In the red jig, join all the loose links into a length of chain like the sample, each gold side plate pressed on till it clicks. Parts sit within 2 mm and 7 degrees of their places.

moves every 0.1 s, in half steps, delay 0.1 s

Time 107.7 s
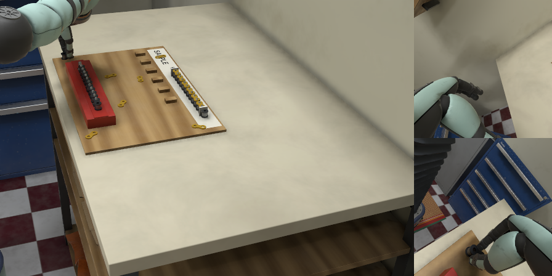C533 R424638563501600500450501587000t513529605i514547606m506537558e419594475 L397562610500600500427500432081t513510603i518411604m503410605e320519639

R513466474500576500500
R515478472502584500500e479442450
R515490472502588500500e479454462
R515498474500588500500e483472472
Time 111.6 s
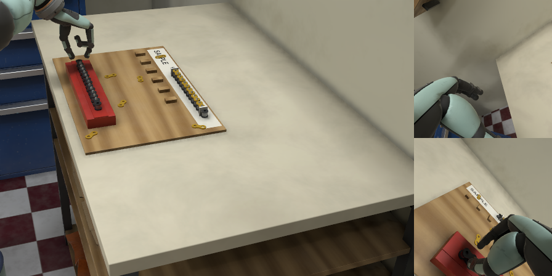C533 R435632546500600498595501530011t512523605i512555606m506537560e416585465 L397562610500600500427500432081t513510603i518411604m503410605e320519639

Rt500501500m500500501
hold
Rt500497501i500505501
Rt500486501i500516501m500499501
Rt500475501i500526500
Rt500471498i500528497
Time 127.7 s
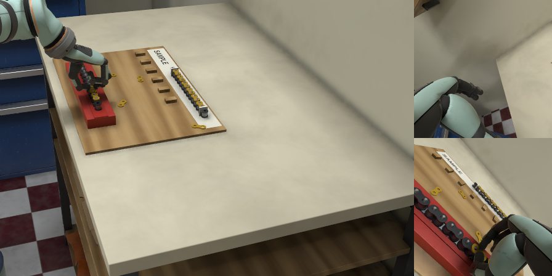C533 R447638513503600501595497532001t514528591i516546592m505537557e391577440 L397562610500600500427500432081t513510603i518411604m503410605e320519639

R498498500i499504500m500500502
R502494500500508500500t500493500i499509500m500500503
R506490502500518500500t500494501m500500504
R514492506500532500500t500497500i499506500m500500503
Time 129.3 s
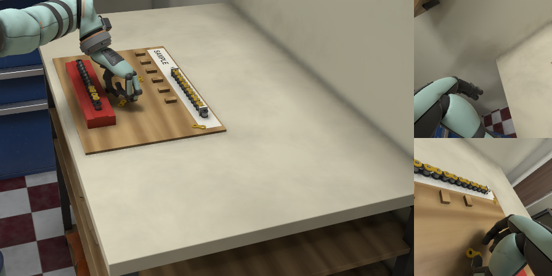C533 R462644516499600500583500444012t514522591i514557592m505537562e412588461 L397562610500600500427500432081t513510603i518411604m503410605e320519639

hold
R496508500500502498500
R496516500500504498500t500503500i500497500
R498516500500504500500t500505500i500495500
R498514500i500495500
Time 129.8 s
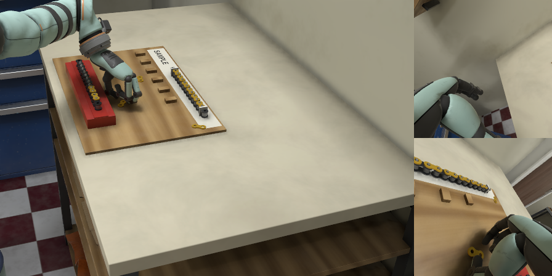C533 R461646516500600500582500443012t514523591i514557592m505537562e412590462 L397562610500600500427500432081t513510603i518411604m503410605e320519639

Ri501494500
Ri501494499
Ri501494499
Rt500502500i500495500
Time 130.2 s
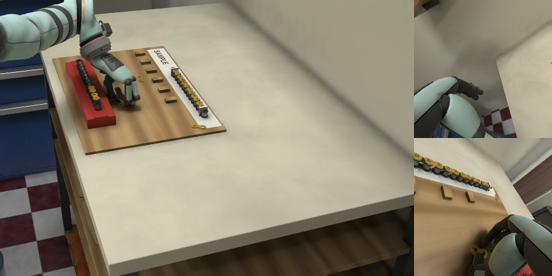C533 R461647516500600500582500442004t514527590i515550592m505537562e412591462 L397562610500600500427500432081t513510603i518411604m503410605e320519639

Ri500501500
Rt500503501i500501500
Rt500503501
Rt500504501
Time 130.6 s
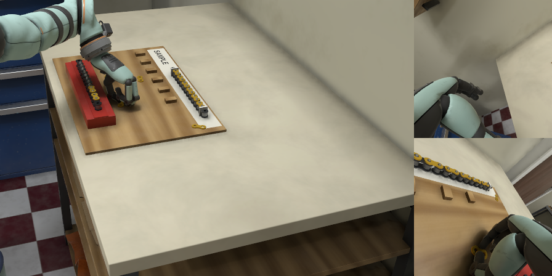C533 R461647516500600500582500442001t514529590i515549592m505537562e412591462 L397562610500600500427500432081t513510603i518411604m503410605e320519639

hold
Rt500500499i500497499
Rt501501499i501496498m500500498
Rm500500497
Rt501503499
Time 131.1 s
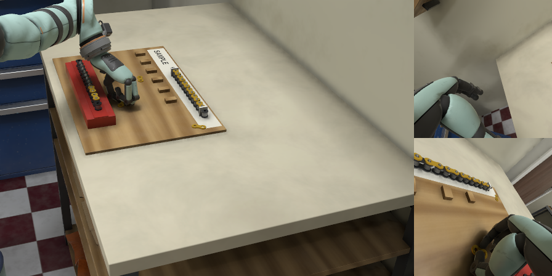C533 R461647516500600500582500442000t514529590i515548592m505537562e412591462 L397562610500600500427500432081t513510603i518411604m503410605e320519639

Rm500500497
Rt500503499i500497499m500500497
hold
hold
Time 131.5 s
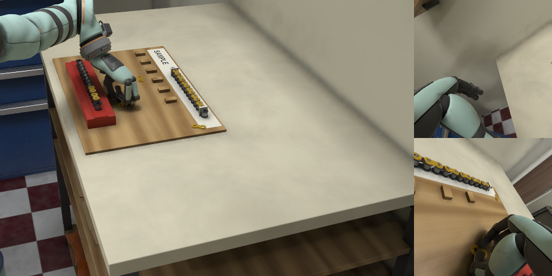C533 R461647516500600500582500442001t515529590i516548592m505537557e412591462 L397562610500600500427500432081t513510603i518411604m503410605e320519639

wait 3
Rm500500499
R498502500t500501500i500499500
Rt500499500i500501500m500500501
Rm500500501
R498500500t500498500i500502500
R498498500t500497500i500503500
R498490500t500494501i499506500
R496480500t500494502i499507500m500500503
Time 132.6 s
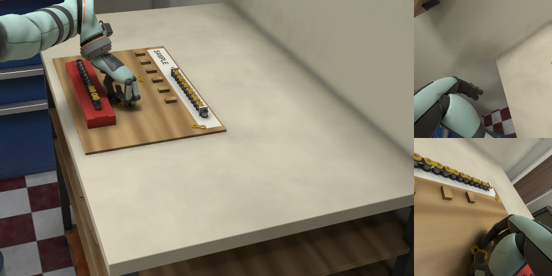C533 R461647516500600500582500442004t514527590i515551592m505537557e412590462 L397562610500600500427500432081t513510603i518411604m503410605e320519639

R496470500t500496501m500500504
R498466500t500498500m500500504
R498476500m500500503
hold
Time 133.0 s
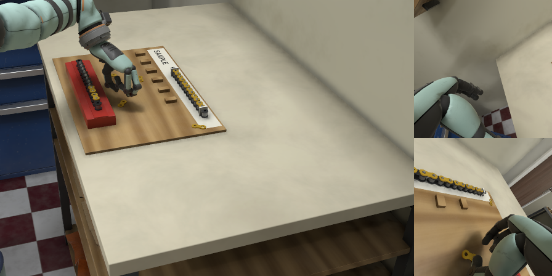C533 R461640516500600500582500442012t514523591i514557592m505537561e413586461 L397562610500600500427500432081t513510603i518411604m503410605e320519639

hold
hold
R498508498
R500516498500498498500
R500520498
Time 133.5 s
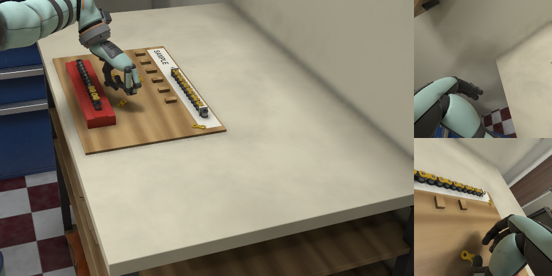C533 R461641516500600500582500442012t514522590i514557592m505537562e413586461 L397562610500600500427500432081t513510603i518411604m503410605e320519639

R498518500
hold
R498502500
hold
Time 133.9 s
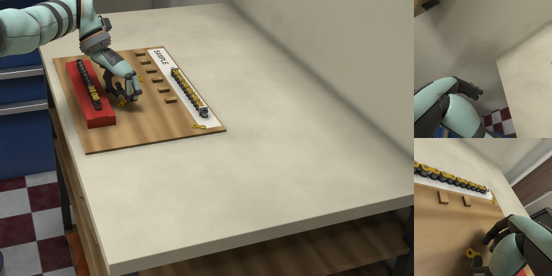C533 R462644515500600500582500443012t514522590i514557592m505537562e412588461 L397562610500600500427500432081t513510603i518411604m503410605e320519639

hold
R496508500
R496516500500498502500t500503500i500497500
R498518500t500505500i500495500
R498514500i500495500
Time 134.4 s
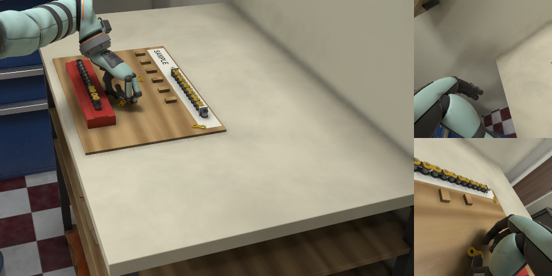C533 R461646515500600500582500443012t514523590i514556592m505537562e412589461 L397562610500600500427500432081t513510603i518411604m503410605e320519639

Ri501495500
Ri501494500
hold
Rt500501500i500494499
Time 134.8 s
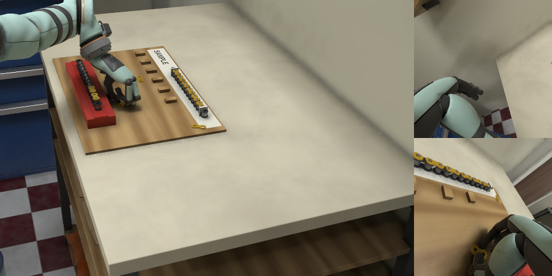C533 R461647516500600500583500444004t514527590i515550592m505537562e412590462 L397562610500600500427500432081t513510603i518411604m503410605e320519639

Rt500502500i500494499
Rt500503500i500500499
Rt500499500i500499499
Rt501501499i501497498m500500499
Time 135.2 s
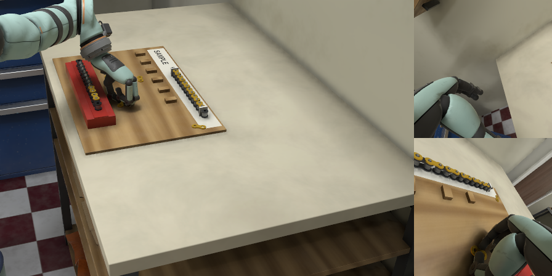C533 R462647515500600500583500444001t514528590i515547592m505537562e412590462 L397562610500600500427500432081t513510603i518411604m503410605e320519639

Ri501495498m500500497
Rt501502499
Rm500500497
R498496500t500503499m500500497
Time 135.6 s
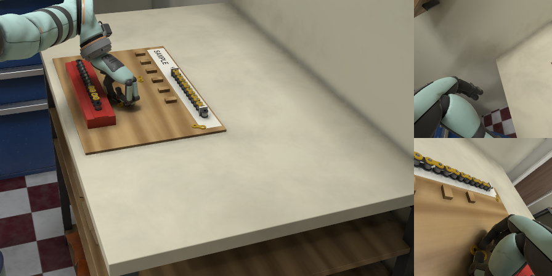C533 R462647515500600500583500444002t515528590i516546592m506537560e412590462 L397562610500600500427500432081t513510603i518411604m503410605e320519639

R496490500
R494478502500494500500
R490466502500488500500e496476484
R484458502500480500500
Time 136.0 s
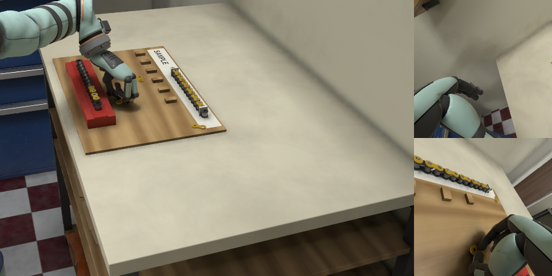C533 R461645516499600500584500445001t516528590i516546592m506537557e412588461 L397562610500600500427500432081t513510603i518411604m503410605e320519639

R480458504500472500500t500502500i500498500m500500499
R476466507500468500500t500501501i500500501m500500506
R474478509500464500500t500503501i500500501
R474488509500462502500t499504501
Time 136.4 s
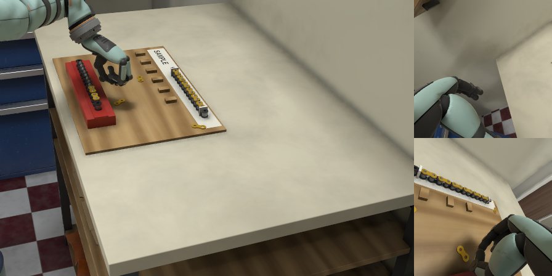C533 R457636516500600500593500463000t515531589i516542591m506536557e410579456 L397562610500600500427500432081t513510603i518411604m503410605e320519639

R472496507500464502500
R478500505500472500500t500504500
Rt500500499i500499499
Rt500502499i500497499m500500498
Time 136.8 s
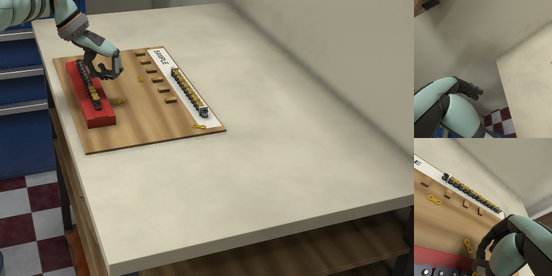C533 R452635518499600499599501488000t514534591i516543592m506537563e406574452 L397562610500600500427500432081t513510603i518411604m503410605e320519639

hold
R500502500500506500500t500500499i500500499
R504502500500514500500t500495500i499506500m499500500
R510506498500530498500t500491500i498512500m500500501
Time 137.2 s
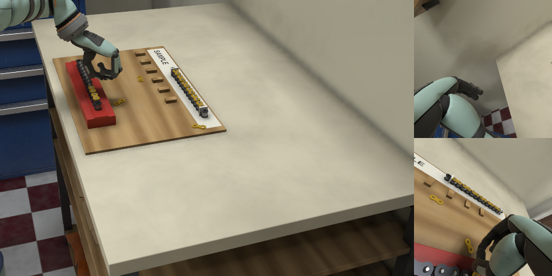C533 R452635518499600500599501487000t514533590i516543592m506537561e406575452 L397562610500600500427500432081t513510603i518411604m503410605e320519639

R518514498500546498500t500491501m500500502
R522524497500556500500i499508500
R522530497500560500500t500497500
R518530500500550498500
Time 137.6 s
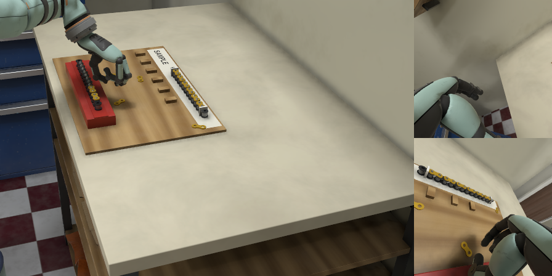C533 R456638517499600500590501457008t514525591i515554592m506537562e411581458 L397562610500600500427500432081t513510603i518411604m503410605e320519639

R512526500500534498500
R506520498500518498500
R500512498
R498506500
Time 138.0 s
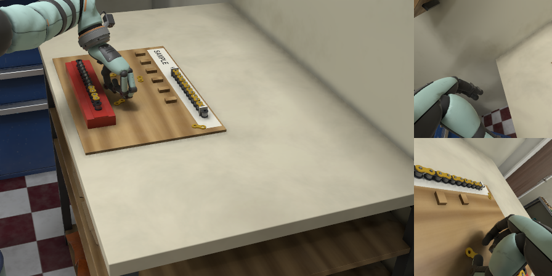C533 R460643517500600500575500433010t514524590i514556591m506537563e414588464 L397562610500600500427500432081t513510603i518411604m503410605e320519639

R498504500500500500500
hold
hold
R496508500
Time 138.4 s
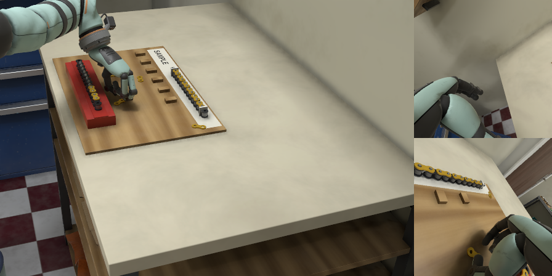C533 R460644517500600500574500433010t514524590i514556591m506537563e414589465 L397562610500600500427500432081t513510603i518411604m503410605e320519639

R496514500t500502500i500497500
R496516498t500505500i500495500
R498512498i501495500
R498506500i501495500
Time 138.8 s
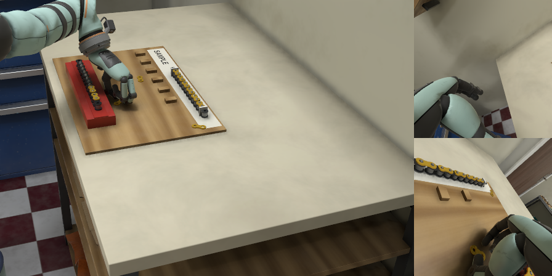C533 R460647517500600500574500433007t514525590i515554592m506537563e414590465 L397562610500600500427500432081t513510603i518411604m503410605e320519639

Ri501495500
Ri500495500
R498502500500502500500t500501500i500495500
Rt500503500i500495500
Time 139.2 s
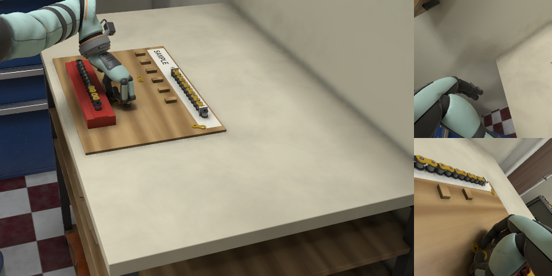C533 R460647517500600500574500433001t514529590i516548592m506537563e414591465 L397562610500600500427500432081t513510603i518411604m503410605e320519639

Rt501500500i500499500
Rt501502498i501498498m500500498
Rm500500497
R496500500t501504498i501496498
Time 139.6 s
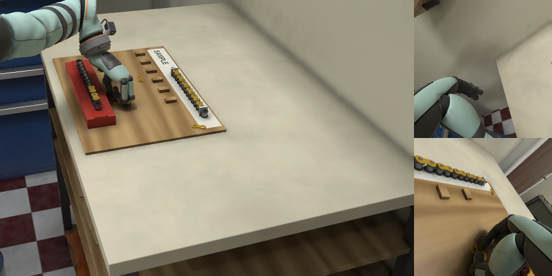C533 R460647517500600500574500432000t514529591i516546592m506537562e414591465 L397562610500600500427500432081t513510603i518411604m503410605e320519639

R496496500t500504499m500500497
R498488500498498498500m500500497
R496476502500494498500
R492466502500488500500
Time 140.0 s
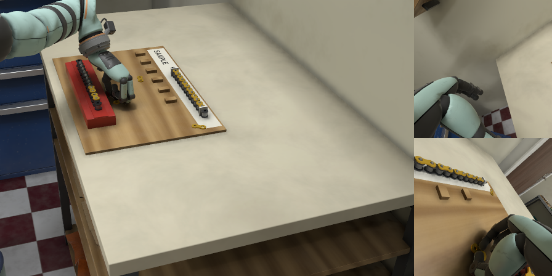C533 R460646517500600500574500433000t515529591i516546592m506537559e414590465 L397562610500600500427500432081t513510603i518411604m503410605e320519639

R486460500500480500500m500500498e494472482
R484458502500474500500e489466474
R480466504500468500500
R478478505500464500500
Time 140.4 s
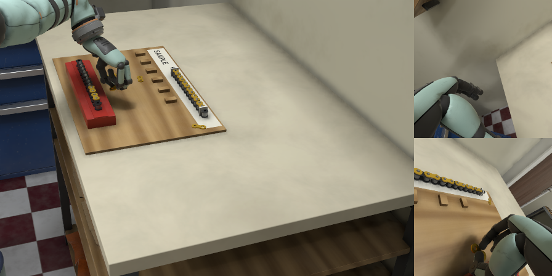C533 R458638517501600500583500444000t515529591i516546592m506537556e413583461 L397562610500600500427500432081t513510603i518411604m503410605e320519639

R478490503500462502500
R480496502500462502500
R480498504500464500500
R478500505500464500500
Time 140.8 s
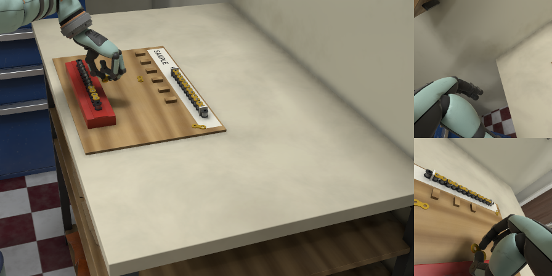C533 R453635518500600500595500470000t515529591i516546592m506537556e409577455 L397562610500600500427500432081t513510603i518411604m503410605e320519639

R478502505500464500500
R478502503500464500500e475496477
R478500503500464500500
R480500502500464500500
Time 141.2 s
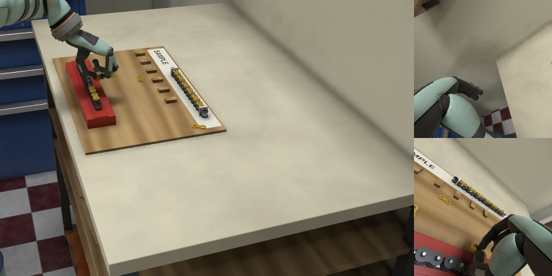C533 R449635519500600500600500498000t515529591i516546592m506537556e404574450 L397562610500600500427500432081t513510603i518411604m503410605e320519639

R482502504500468500500
R484502502500474500500
R488502502500482500500
R492502502500490500500
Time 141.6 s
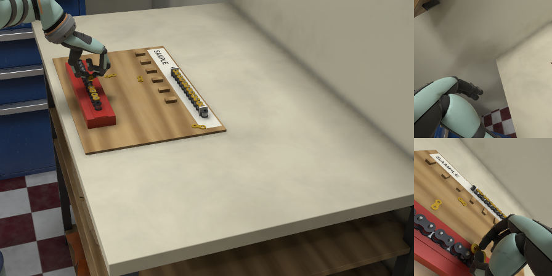C533 R445635520500600499598500522000t515529591i516546592m506537556e399574446 L397562610500600500427500432081t513510603i518411604m503410605e320519639

R494504500
R496506500502498500500
R498506500
R498504500500500500500
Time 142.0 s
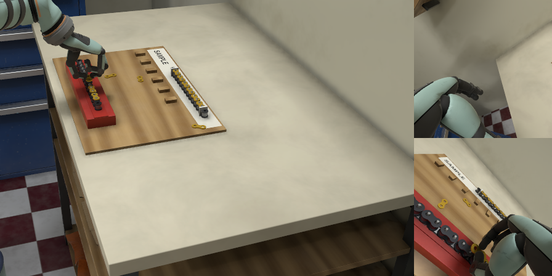C533 R445635520500600500596500527000t515529591i516546592m506537556e398575445 L397562610500600500427500432081t513510603i518411604m503410605e320519639

hold
hold
R498504500498500502500
R498510500498500504500
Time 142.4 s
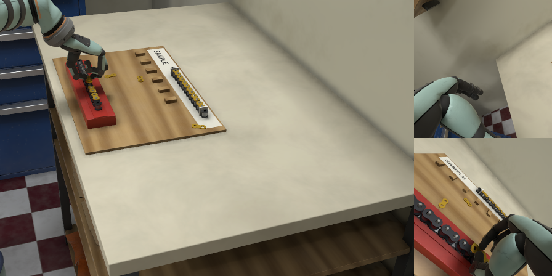C533 R445636520500600500596500527000t515529591i516546592m506537556e398575445 L397562610500600500427500432081t513510603i518411604m503410605e320519639

R498512500498500504500
R498510500
hold
hold
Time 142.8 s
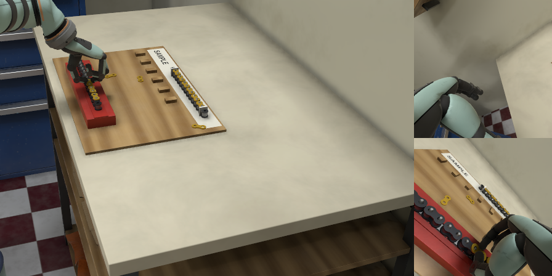C533 R445638520497600498596503527000t515529591i516546592m506537556e399575446 L397562610500600500427500432081t513510603i518411604m503410605e320519639

hold
Rt500503499i500498499
R496500500t500501500i500499500
Rt500499500i500501500
